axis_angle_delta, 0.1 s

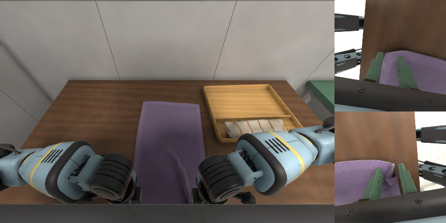R 220 -108 36, -16 1 -99, -99 -1 16, 30. L 222 112 38, -16 -1 -99, 99 1 -16, 27. Base. Head 0 50. Camera 165 0 559, 64 0 -77, 0 -100 0

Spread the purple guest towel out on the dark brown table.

right position: -0.4 0.0 -0.3; rotation: 0.22 0.97 0.07 0.7; gripper: 3.3
left position: -0.5 0.0 -0.2; rotation: 0.01 1.00 0.03 0.8; gripper: 3.2
base: 0.0 0.0 0.0
